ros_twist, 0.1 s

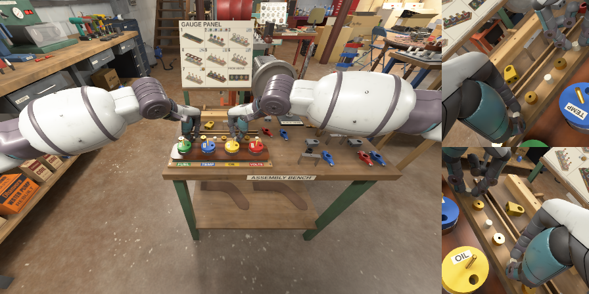R 770 -62 37, 5 4 -100, 82 57 6, 0, tips 21 44 154, 24 74 155, 8 54 92. L 770 112 36, 6 -2 -100, -91 42 -6, 1, tips 21 -42 153, 24 -72 155, 8 -54 93. Base. Head 0 43. Camera 262 0 448, 73 0 -68, 0 -100 0

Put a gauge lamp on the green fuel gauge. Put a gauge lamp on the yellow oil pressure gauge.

right_twist: {linear: {x: 0.000, y: 0.000, z: 0.000}, angular: {x: 0.00, y: 0.00, z: 0.00}}
right_gripper: {position: 0.000}
right_thumb: {thumb_x: 0.000, thumb_y: 0.000, thumb_z: 0.000}
right_index: {index_x: 0.000, index_y: 0.000, index_z: 0.000}
right_middle: {middle_x: 0.000, middle_y: 0.000, middle_z: 0.000}
left_twist: {linear: {x: 0.000, y: 0.000, z: 0.000}, angular: {x: 0.00, y: 0.00, z: 0.00}}
left_gripper: {position: 0.000}
left_thumb: {thumb_x: -0.001, thumb_y: -0.017, thumb_z: -0.005}
left_index: {index_x: 0.000, index_y: 0.000, index_z: 0.000}
left_middle: {middle_x: 0.000, middle_y: 0.000, middle_z: 0.000}
cmd_vel: {linear: {x: 0.000, y: 0.000}, angular: {z: 0.00}}
head: {pan: 0.00, tilt: 0.00}
